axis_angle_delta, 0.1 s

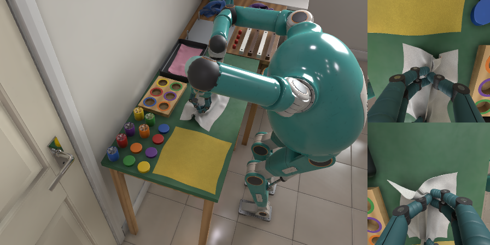R 379 -4 61, -1 1 -100, -100 8 1, 0, tips 0 -2 145, 12 11 145, -12 9 147. L 399 139 59, 0 -1 -100, 100 -9 0, 0, tips 0 5 143, 12 -6 145, -12 -2 145. Base. Camera 181 1010 1009, 21 -62 -76, -94 -33 1

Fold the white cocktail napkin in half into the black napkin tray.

right position: 0.1 0.0 1.5; rotation: -0.29 -0.06 -0.95 1.0; gripper: 0.0; thumb: 0.0 3.1 -2.4; index: 0.0 -2.1 -1.0; middle: 0.0 -2.8 -1.6
left position: 0.0 0.0 1.6; rotation: 0.40 0.13 -0.90 1.1; gripper: 0.1; thumb: 0.0 -2.6 -1.7; index: 0.0 2.2 -1.3; middle: 0.0 2.1 -1.2
